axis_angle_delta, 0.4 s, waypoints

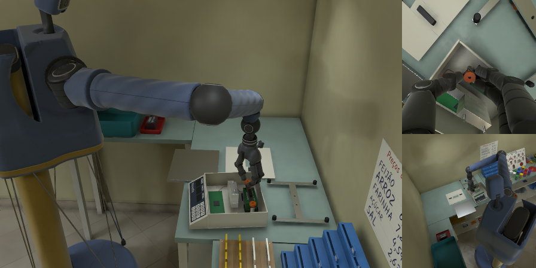R 683 -470 87, 1 0 -100, 20 -98 1, 24, tips 0 -24 176, 15 22 178, -15 23 178. Base. Camera -78 -1553 1048, 39 78 -49, 89 -45 -1

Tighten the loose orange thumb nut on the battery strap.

position: -0.1 -0.1 0.0; rotation: 0.02 0.02 1.00 3.0; gripper: 2.4; thumb: 0.0 0.0 0.0; index: 0.0 0.0 0.0; middle: 0.0 0.0 0.0
base: 0.0 0.0 0.0
